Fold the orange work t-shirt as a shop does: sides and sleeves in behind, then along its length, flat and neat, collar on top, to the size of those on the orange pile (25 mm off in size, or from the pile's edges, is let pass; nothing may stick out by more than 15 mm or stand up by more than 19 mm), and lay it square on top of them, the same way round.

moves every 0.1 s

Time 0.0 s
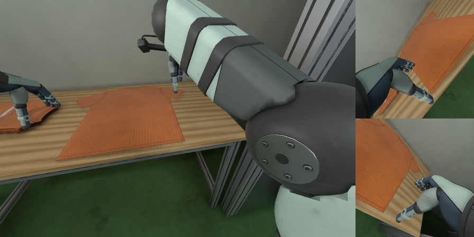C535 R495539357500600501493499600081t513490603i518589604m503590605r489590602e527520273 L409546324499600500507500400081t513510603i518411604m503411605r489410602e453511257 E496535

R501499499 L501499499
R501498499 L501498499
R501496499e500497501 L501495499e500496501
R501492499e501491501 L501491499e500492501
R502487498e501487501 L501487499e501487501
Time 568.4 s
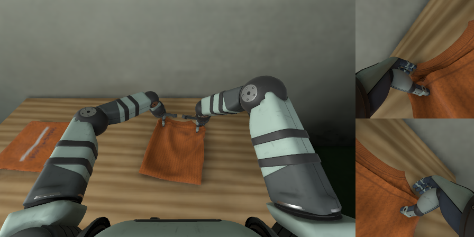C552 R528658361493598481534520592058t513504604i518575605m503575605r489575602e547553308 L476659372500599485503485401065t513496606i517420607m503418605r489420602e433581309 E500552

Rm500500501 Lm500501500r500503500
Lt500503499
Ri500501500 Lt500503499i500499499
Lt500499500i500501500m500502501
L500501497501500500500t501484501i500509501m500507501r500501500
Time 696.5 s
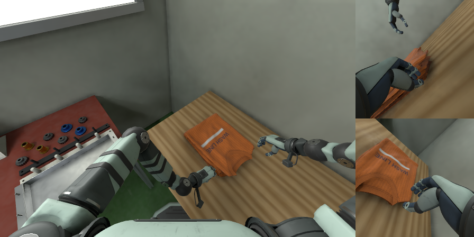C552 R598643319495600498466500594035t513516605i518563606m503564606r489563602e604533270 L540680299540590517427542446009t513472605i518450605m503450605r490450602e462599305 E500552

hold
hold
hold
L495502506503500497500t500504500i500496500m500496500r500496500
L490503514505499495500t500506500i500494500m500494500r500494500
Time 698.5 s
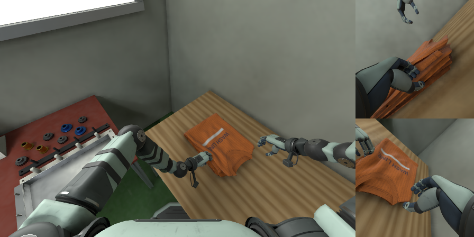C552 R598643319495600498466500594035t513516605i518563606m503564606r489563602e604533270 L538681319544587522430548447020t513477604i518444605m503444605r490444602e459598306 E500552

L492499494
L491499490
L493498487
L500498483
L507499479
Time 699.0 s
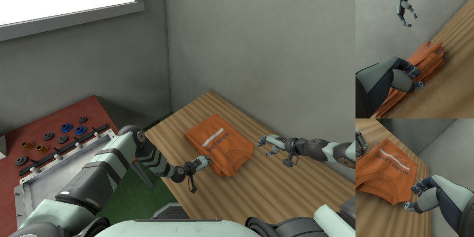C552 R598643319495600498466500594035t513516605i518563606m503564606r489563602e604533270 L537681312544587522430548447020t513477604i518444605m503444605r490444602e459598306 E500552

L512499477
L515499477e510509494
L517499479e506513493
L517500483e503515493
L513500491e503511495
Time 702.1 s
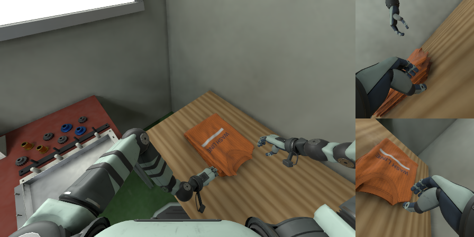C552 R598643319495600498466500594035t513516605i518563606m503564606r489563602e604533270 L540677296536591521429542444037t512485605i518436605m503436605r490435602e462601304 E500552

L505485496497495509500
L506487496497495510500
L506489497497496510500
L508493499497497509500
L511495501496497508500
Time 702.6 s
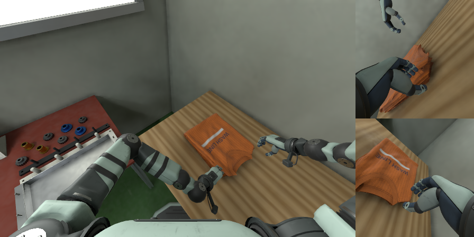C552 R598643319495600498466500594035t513516605i518563606m503564606r489563602e604533270 L544672295520596518428527436039t512486604i518435605m503435605r490434602e454607303 E500552

L514496503496497508500
L516497505496497508500
L519497506496497508500
L520498507496497508500
L519498506497498507500
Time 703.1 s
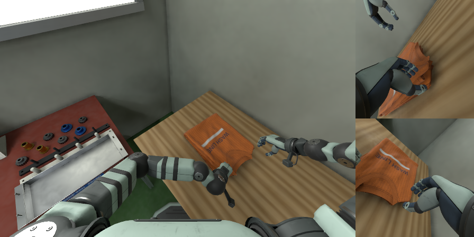C552 R598643319495600498466500594035t513516605i518563606m503564606r489563602e604533270 L553671298504599511429510430039t512486604i518435605m503435605r490434602e461622291 E500552

L516498505498498505500
L513498504498498504500
L507499502
hold
hold
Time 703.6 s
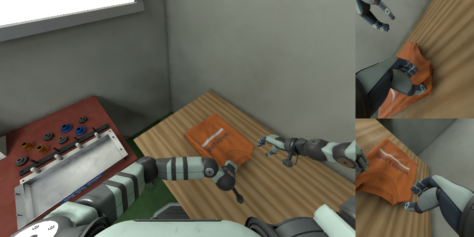C552 R598643319495600498466500594035t513516605i518563606m503564606r489563602e603533270 L558671300498600507430504428039t512486604i518435605m503435605r490434602e469623288 E500552

L498499499500500500500
L499499499
hold
hold
hold
L499504499500503500500
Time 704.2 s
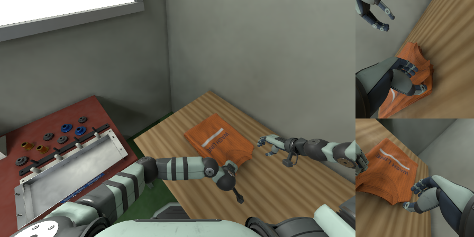C552 R598643319495600498466500594035t513516605i518563606m503564606r489563602e603533270 L558671300498600507430503428039t512486604i518435605m503435605r490434602e470623288 E500552

L500510499500505500500e499499502
L499512500500506501500
L499512499499506501500
L499511500499506500500
L498509500500506500500
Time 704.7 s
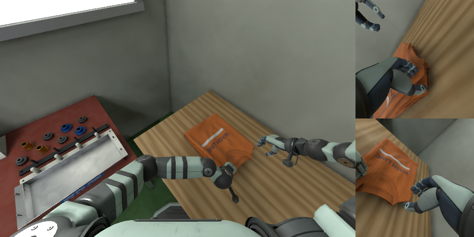C552 R598643319495600498466500594035t513516605i518563606m503564606r489563602e603533270 L558677300497600506423502436039t512486604i518435605m503435605r490434602e469622289 E500552

L498506500
L498503499500501500500
L498501497
L496500496
L495500495
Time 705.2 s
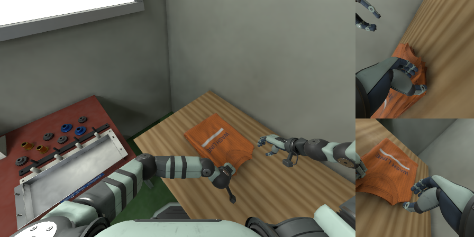C552 R598643319495600498466500594035t513516605i518563606m503564606r489563602e603533270 L558679300497600507421502439039t512486604i518434605m503435605r490434602e468621290 E500552

L494500495
L494500495m500499501
L495500496
L496499497
L498499498m500501500
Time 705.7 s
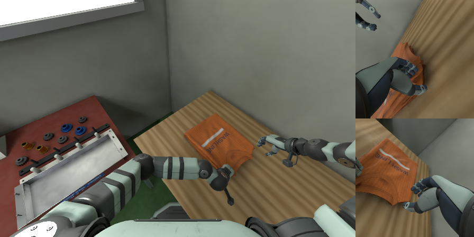C552 R598643319495600498466500594035t513516605i518563606m503564606r489563602e603533270 L555679298497600507421502439040t512487604i518434605m503433606r490434602e466622290 E500552

hold
hold
hold
L499496499m500502499
L499492499
L498489500
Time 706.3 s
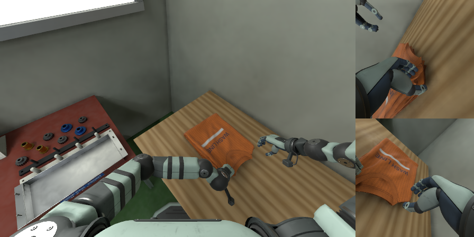C552 R598643319495600498466500594035t513516605i518563606m503564606r489563602e603533270 L555677298497600507421502439039t512487604i518434605m503435605r490434602e466622290 E500552

L498486501m500499500
L497483503m500499500
L495482506
L492485511499496499500e496504498
L489487516499491498500
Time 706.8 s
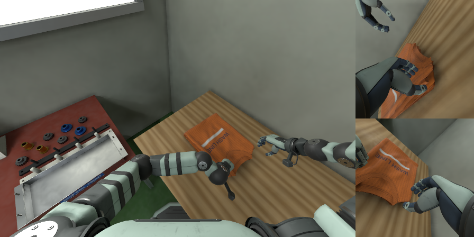C552 R598643319495600498466500594035t513516605i518563606m503564606r489563602e603533270 L553669301498600506423502437040t512487604i518434605m503434605r490434602e464623290 E500552

L487488518499489498500
L487487519499489499500
L488487518498489499500
L488488518498489498500
L487487518499489498500
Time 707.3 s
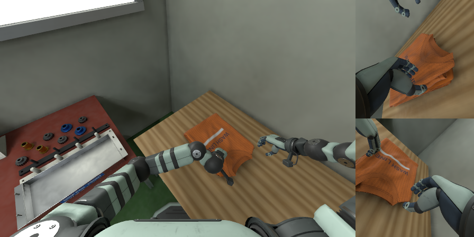C552 R598643319495600498466500594035t513516605i518563606m503564606r489563602e603533270 L547662313501600502439502421040t512487604i518434605m503434605r490434602e462625289 E500552

L487487518499489499500
L487487518498489499500
L488488518498489498500
L488488518499489498500
L487487519499489499500
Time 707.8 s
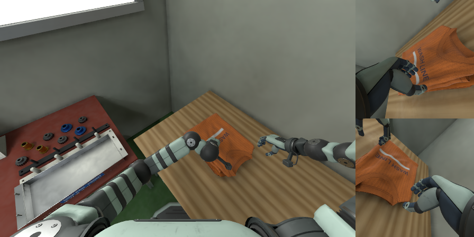C552 R598643319495600498466500594035t513516605i518563606m503564606r489563602e603533270 L541656322503600500455501411040t512487604i518434605m503434605r490434602e463627286 E500552

L487487519498489499500
L488488516499490498500
L492492509500494499500
L496497503
hold
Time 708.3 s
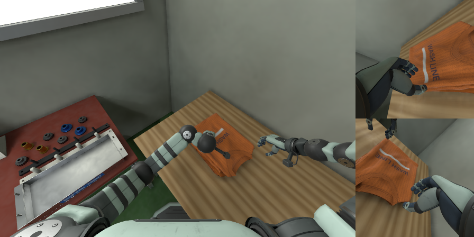C552 R598643319495600498466500594035t513516605i518563606m503564606r489563602e603533270 L536652329505600498467500406040t512487604i518434605m503434605r490434602e465627285 E500552

hold
hold
Le500495505
L500499498e501487512
Le500480519
Le499476522
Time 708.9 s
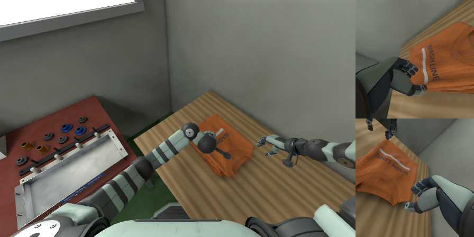C552 R598643319495600498466500594035t513516605i518563606m503564606r489563602e604533270 L537652329505600499467501406040t512487604i518434605m503434605r490434602e465623289 E500552

Le496474523
L499499498e495471524
Le494468523
L499499498e495466521
L499499498499501500500e494455525
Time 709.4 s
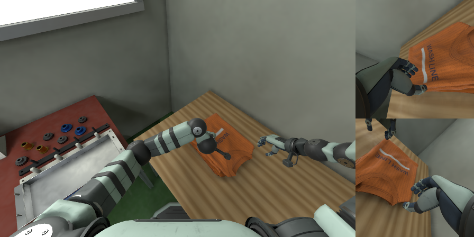C552 R598643319495600498466500594035t513516605i518563606m503564606r489563602e604533270 L537652328505600498467500405040t512487604i518434605m503434605r490434602e463608300 E500552

Le497457519
L499500498e501462513
Le504460510
Le506461507
L499499498e509459504
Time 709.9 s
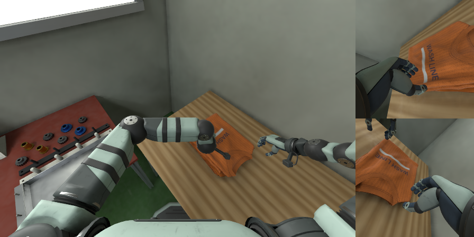C552 R598643319495600498466500594035t513516605i518563606m503564606r489563602e604533270 L537652329505600498467500406040t512487604i518434605m503434605r490434602e463586308 E500552

L499500498e512460500
L498500498e514462497
L497499498e516463494
L491496494e507472496
L485493490500499500500
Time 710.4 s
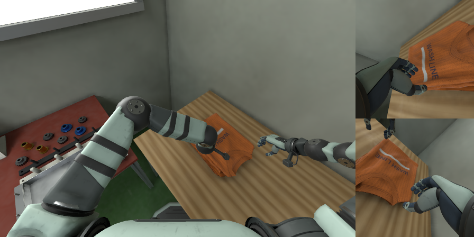C552 R598643319495600498466500594035t513516605i518563606m503564606r489563602e603533270 L535651328505600499467500406040t512487604i518434605m503434605r490434602e469566306 E500552

L482492487499498499500
L481491487499498499500
L481491487
L483492488500499500500
L489495491
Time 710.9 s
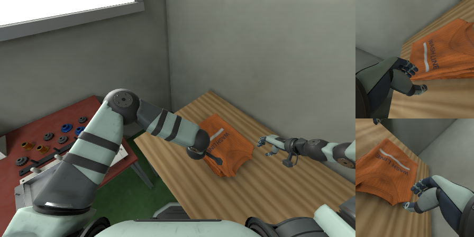C552 R598643319495600498466500594035t513516605i518563606m503564606r489563602e604533270 L526647321507600498470500405040t512487604i518434605m503434605r490434602e463562307 E500552

L496498496
L499499499500500500500
L499499499
hold
L498499498
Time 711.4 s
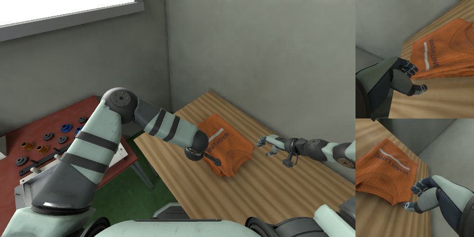C552 R598643319495600498466500594035t513516605i518563606m503564606r489563602e604533270 L525647321507600498470500405040t512487604i518434605m503434605r490434602e462561307 E500552

L491496494500499499500
L483492490
L479490488500498499500
L478490487
L479490487500498500500
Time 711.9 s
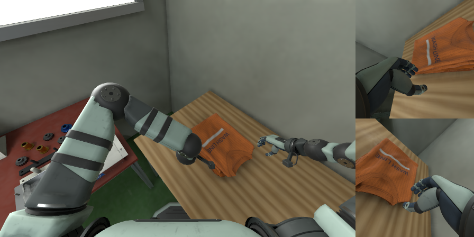C552 R598643319495600498466500594035t513516605i518563606m503564606r489563602e604533270 L518643316508600498472500404040t512487604i518434605m503434605r490434602e457557308 E500552

L480490488
L487494491
hold
hold
hold
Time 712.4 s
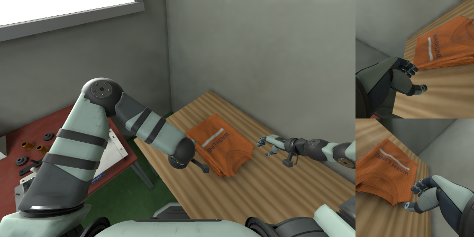C552 R598643319495600498466500594035t513516605i518563606m503564606r489563602e604533270 L513641313508600498474500404040t512487604i518434605m503434605r490434602e455554307 E500552

L499499499500500499500
Rt500499500i500501500 L498499499t500502500i500499500m500499500r500499500
R500498495501502500500t500496500i500504500m500503500r500504500 L493499501500499500500t500505500i500495500m500495500r500495500
R502498491501503500500t500492500i500507500m500507500r500508500 L488498505501498500500t500509500i500492500m500492500r500492500
R505497487502505499500t500490500i500510500m500510500r500510500 L483496508502497500500t500511500i500490500m500490500r500490500
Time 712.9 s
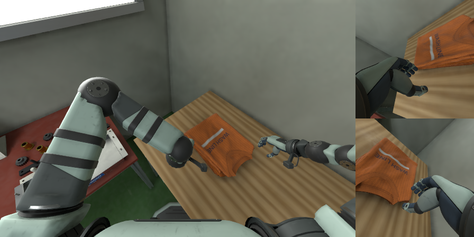C552 R599643318495600499468499595042t513512605i518567606m503567606r489567602e604533269 L510640314509600499475501403049t512491605i518430605m503430605r490429602e453554307 E500552

R506497483502507499500t500489500i500511500m500511500r500511500 L479496510502496500500t500511500i500489500m500489500r500489500
R507497481503507499500t500489499i500511499m500511499r500511500e502497491 L477496512503495500500t500511500i500489500m500489500r500489500
R508497480503508499500t500488499i500511499m500511499r500510500e499498497 L475495514503495500500t500511499i500492500m500489500r500489500
R508497480503508499500t500489499i500511499m500511499r500511500e497497502 L474495515503495501500t500509498i500494499m500491500r500491500
R508497480502508499500t500491499i500508499m500509500r500509500e498499503 L474496514503495501500i500495499
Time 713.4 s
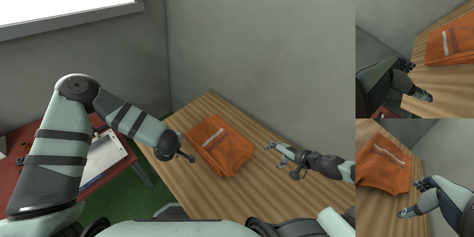C552 R604642309497600505482495598078t513494604i518585605m503585605r489585602e604531266 L498638322508600504484506402081t512508604i518415605m503413605r490412603e442551307 E500552

R508497479503508499500e499500503 L474495514503495500500
R508496479503508499500e500502502 L474495514503495500500
R508496479503508499500e503502497 L474495514503496500500
R508497479503508499500e504503497 L474495514503496500500
R507497481503508500500e504505500 L475496513503495501500
